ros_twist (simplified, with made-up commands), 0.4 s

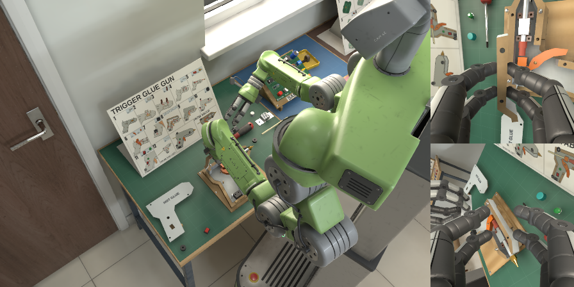R 484 -132 884, 9 80 -59, 44 -57 -70, 29, tips 19 -23 146, 18 23 147, -18 22 146, -18 -22 146. L 439 18 874, 22 -30 -93, -92 24 -30, 6, tips 18 10 147, 18 -12 147, -18 -11 146, -18 11 146. Base. Camera -36 635 2009, 36 -46 -81, -79 -61 0

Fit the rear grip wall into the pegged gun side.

right_twist: {linear: {x: 0.000, y: 0.000, z: 0.000}, angular: {x: 0.00, y: 0.00, z: 0.00}}
right_gripper: {position: 0.029}
right_thumb: {thumb_x: 0.000, thumb_y: 0.000, thumb_z: 0.000}
right_index: {index_x: 0.000, index_y: 0.000, index_z: 0.000}
right_middle: {middle_x: 0.000, middle_y: 0.000, middle_z: 0.000}
right_ring: {ring_x: 0.000, ring_y: 0.000, ring_z: 0.000}
left_twist: {linear: {x: -0.091, y: 0.058, z: -0.021}, angular: {x: 0.58, y: -0.19, z: -1.70}}
left_gripper: {position: 0.000}
left_thumb: {thumb_x: 0.000, thumb_y: 0.000, thumb_z: 0.000}
left_index: {index_x: 0.000, index_y: 0.000, index_z: 0.000}
left_middle: {middle_x: 0.000, middle_y: 0.000, middle_z: 0.000}
left_ring: {ring_x: 0.000, ring_y: 0.000, ring_z: 0.000}
cmd_vel: {linear: {x: 0.000, y: 0.000}, angular: {z: 0.000}}
